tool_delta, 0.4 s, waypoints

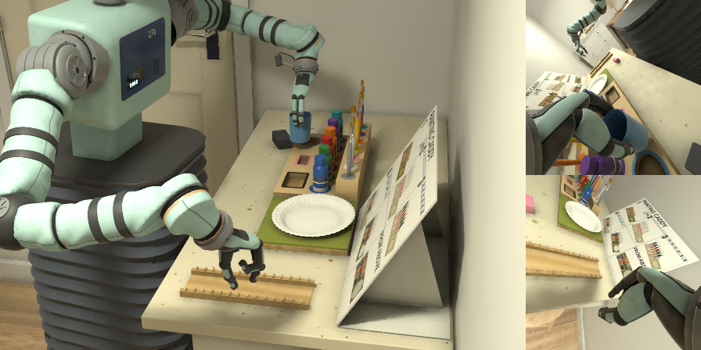R -55 659 961, 0 100 0, 87 0 50, 12, tips 13 22 104, 13 56 106, 5 36 62. L 71 665 1690, -1 100 -1, 14 1 99, 50, tips 13 -7 104, 18 -69 105, 3 -70 105. Base. Camera 780, -2 44 90, 100 3 0

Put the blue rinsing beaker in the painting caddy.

R500500500500500500499t500500500i500500500m500500500 L476549514499499490485t500489499i500507499m500505499 B500500500
